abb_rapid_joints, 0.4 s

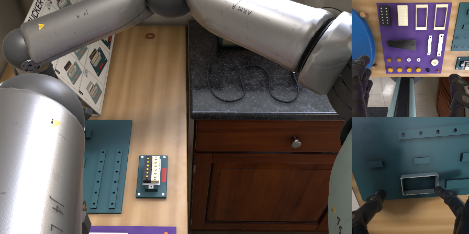R joints 98 35 -125 61 -66 20 24, 645 -372 48, 0 0 -100, -8 100 0, 80, tips 0 -50 145, 23 101 130, 0 48 147, -23 102 129. L joints 130 4 -116 98 -62 36 -86, 485 -27 256, 0 0 -100, 0 -100 0, 126, tips 0 76 145, 23 -74 147, 0 -74 147, -23 -74 147. Torso joints 720. Base. Camera 311 150 769, 7 -66 -75, -100 -10 0
T_ROB_R: MoveAbsJ [98.2,34.6,-124.8,61.3,-65.7,19.9,24.2], vmax, fine, tool0;
T_ROB_R: g_MoveTo 80.4;
T_ROB_R: Set_thumb [0.0,-49.8,145.1];
T_ROB_R: Set_index [23.0,101.2,130.5];
T_ROB_R: Set_middle [0.0,48.3,147.0];
T_ROB_R: Set_ring [-23.0,102.2,129.0];
T_ROB_L: MoveAbsJ [130.0,3.7,-116.0,97.7,-61.7,36.4,-86.1], vmax, fine, tool0;
T_ROB_L: g_MoveTo 126.1;
T_ROB_L: Set_thumb [0.0,75.7,144.9];
T_ROB_L: Set_index [23.0,-74.1,146.5];
T_ROB_L: Set_middle [0.0,-74.1,146.5];
T_ROB_L: Set_ring [-23.0,-74.1,146.5];
Set_torso [719.9];
Set_base [0.0,0.0,0.0];

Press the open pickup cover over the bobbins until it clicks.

T_ROB_R: MoveAbsJ [97.7,34.3,-123.2,64.0,-65.7,18.0,26.9], vmax, fine, tool0;
T_ROB_R: g_MoveTo 80.9;
T_ROB_R: Set_thumb [0.0,-49.7,145.1];
T_ROB_R: Set_index [23.0,102.7,129.5];
T_ROB_R: Set_middle [0.0,48.7,147.0];
T_ROB_R: Set_ring [-23.0,102.3,128.9];
T_ROB_L: MoveAbsJ [130.0,3.7,-116.0,97.6,-61.7,36.4,-86.1], vmax, fine, tool0;
Set_base [-0.1,0.1,0.0];
